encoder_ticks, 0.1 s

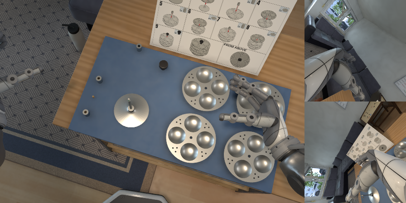R joints 17 56 13 128 -102 58 -70, 522 -202 368, 28 96 0, 88 -26 -41, 104, tips 9 -10 133, 25 112 135, 7 113 135, -11 113 131. L joints -52 118 68 144 -156 70 7, 539 301 414, 86 -50 -9, -50 -86 -2, 104, tips 9 10 133, 25 -112 135, 7 -113 135, -11 -113 131. Torso joints 658. Base. Camera 288 -44 1039, 28 4 -96, 15 -99 0
2246,2680,2193,3503,885,2702,1253,104,9,-10,133,25,112,135,7,113,135,-11,113,131,1451,3386,2827,3687,268,2845,2129,104,9,10,133,25,-112,135,7,-113,135,-11,-113,131,658,0,0,2048

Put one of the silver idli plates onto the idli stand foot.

2248,2681,2193,3506,883,2704,1257,104,9,-10,133,25,112,135,7,113,135,-11,113,131,1452,3382,2827,3688,268,2843,2127,104,9,10,133,25,-112,135,7,-113,135,-11,-113,131,658,-3,8,2031
